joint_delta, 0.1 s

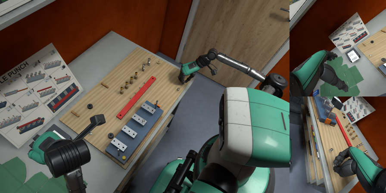R joints 132 113 -122 116 103 -64 -44, 384 -407 877, 1 1 -100, 71 70 1, 5, tips 15 36 124, 24 57 126, 6 55 125, -10 40 63, -21 40 57. L joints 104 60 -41 96 75 -110 26, 491 338 1221, 0 0 -100, -100 0 0, 96, tips 15 12 123, 21 -106 124, 4 -106 125, -13 -107 122, -28 -104 102. Torso joints 207. Base. Camera 228 393 1813, 25 -50 -83, -83 -55 8

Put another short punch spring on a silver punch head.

R506496531515504472529495t501504499i499497499m500499500r500500498l500500498 B500500500
